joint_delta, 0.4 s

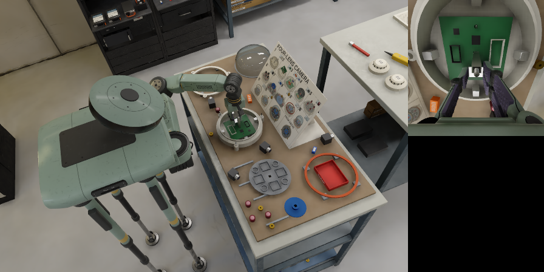R joints -90 102 69 124 68 100 51, 556 155 52, 0 0 -100, -100 -1 0, 29. Torso joints 598. Base. Camera 236 -816 1312, 9 60 -80, 93 -33 -14

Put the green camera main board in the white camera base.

R500500500500500500500515 B500500500
